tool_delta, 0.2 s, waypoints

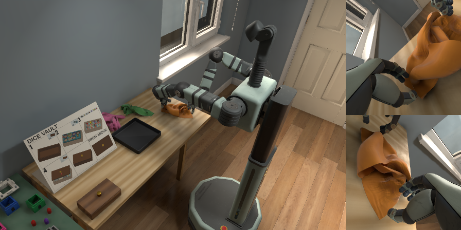R 211 1151 1525, 0 100 -2, -36 2 93, 39, tips 13 15 104, 18 65 105, 3 66 105, -10 64 102. L 24 1146 1556, -1 100 0, -34 0 -94, 29, tips 13 -21 104, 20 -62 105, 5 -62 105, -9 -34 55. Base. Camera 1194, 5 62 79, 100 -8 0

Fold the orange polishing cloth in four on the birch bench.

R504502508500500500503t500498500i500501500m500500500r500501500 L502506510500500500505t500504501i500500500m500500500r500500500 B500500500
